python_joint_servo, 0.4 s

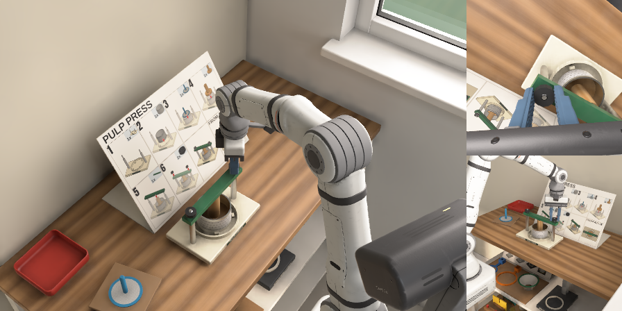R joints 22 16 104 0 61 -59, 506 -180 952, -1 0 -100, -61 80 1, 26. Torso joints 382. Base. Camera -70 598 2061, 40 -54 -74, -80 -60 1
arm.servo_j([0.381, 0.271, 1.821, -0.003, 1.060, -1.031])
arm.gripper.move(0.026)
torso.move(0.382)
base.move(0.000, 0.000, 0.000)

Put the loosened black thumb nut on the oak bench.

arm.servo_j([0.383, 0.266, 1.815, -0.002, 1.064, -2.002])
arm.gripper.move(0.016)
base.move(0.000, 0.000, 0.001)
